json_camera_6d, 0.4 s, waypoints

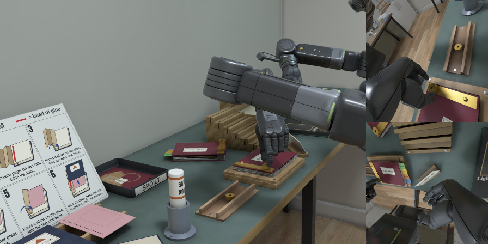R 383 -91 1434, 16 37 -92, -8 93 36, 26, tips 16 26 125, 21 67 126, 4 67 125, -12 68 121, -27 69 110. L 229 102 1181, 5 96 26, -11 -26 96, 19, tips 16 -23 124, 15 -71 125, 6 -43 74, -10 -40 65, -22 -40 58. Base. Camera 495, -6 -96 -26
{"right": {"position": [0.383, -0.091, 1.434], "rotation": [-0.984, -0.015, -0.180, -0.080, 0.930, 0.359], "gripper": 0.026, "thumb": [0.016, 0.026, 0.125], "index": [0.021, 0.067, 0.126], "middle": [0.004, 0.067, 0.125], "ring": [-0.012, 0.068, 0.121], "little": [-0.027, 0.069, 0.110]}, "left": {"position": [0.229, 0.102, 1.181], "rotation": [-0.993, 0.079, -0.091, -0.109, -0.257, 0.960], "gripper": 0.019, "thumb": [0.016, -0.023, 0.124], "index": [0.015, -0.071, 0.125], "middle": [0.006, -0.043, 0.074], "ring": [-0.010, -0.040, 0.065], "little": [-0.022, -0.040, 0.058]}, "base": [0.000, 0.000, 0.000]}

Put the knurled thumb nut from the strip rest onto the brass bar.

{"right": {"position": [0.383, -0.091, 1.434], "rotation": [-0.984, -0.014, -0.180, -0.079, 0.930, 0.359], "gripper": 0.026, "thumb": [0.016, 0.026, 0.125], "index": [0.021, 0.067, 0.125], "middle": [0.004, 0.067, 0.125], "ring": [-0.012, 0.067, 0.121], "little": [-0.027, 0.070, 0.110]}, "left": {"position": [0.216, 0.091, 1.167], "rotation": [-0.689, 0.235, -0.685, -0.722, -0.142, 0.677], "gripper": 0.019, "thumb": [0.015, -0.023, 0.124], "index": [0.015, -0.070, 0.125], "middle": [0.006, -0.043, 0.073], "ring": [-0.010, -0.040, 0.066], "little": [-0.021, -0.040, 0.059]}, "base": [0.000, 0.000, 0.000]}
